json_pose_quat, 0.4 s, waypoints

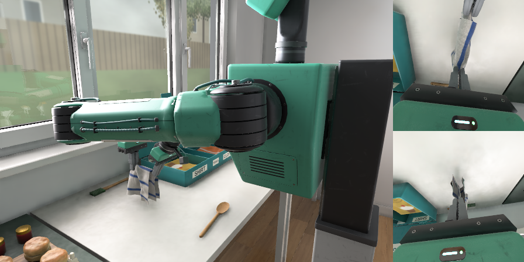R 512 26 151, 48 -1 -88, 1 100 0, 2. L 635 26 146, 2 0 -100, 2 100 0, 4. Base. Camera -145 709 543, 55 -80 -24, -82 -57 0
{"right": {"position": [0.512, 0.026, 0.151], "rotation": [0.249, 0.002, 0.968, -0.003], "gripper": 0.002}, "left": {"position": [0.635, 0.026, 0.146], "rotation": [0.012, 0.008, 1.000, -0.001], "gripper": 0.004}, "base": [0.000, 0.000, 0.000]}

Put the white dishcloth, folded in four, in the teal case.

{"right": {"position": [0.527, 0.027, 0.244], "rotation": [0.249, 0.003, 0.969, -0.003], "gripper": 0.000}, "left": {"position": [0.651, 0.026, 0.238], "rotation": [0.017, 0.008, 1.000, -0.001], "gripper": 0.000}}
